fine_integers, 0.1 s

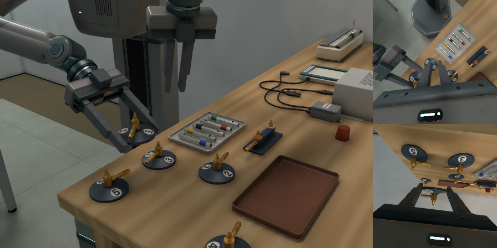R 509 455 99, 15 85 -50, -98 18 0, 79. L 392 469 174, -11 -21 -97, -71 70 -7, 21. Camera 1003 866 446, -76 -46 -45, -51 86 -1
50885,45523,9939,-14182,16978,8211,7924,39186,46937,17365,11260,-27208,2318,2101

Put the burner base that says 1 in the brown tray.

50851,45505,10015,-14180,16966,8219,6923,44823,46007,17647,9220,-28979,1436,2101
